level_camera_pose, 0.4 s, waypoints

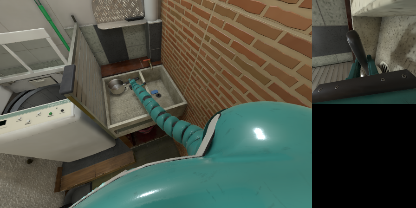R -237 681 718, -51 25 82, 29 95 -12, 20. Camera 850, 0 83 56, 100 0 0
R441670430449525582529595488020

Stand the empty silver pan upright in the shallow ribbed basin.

R440674430449525582528595488000
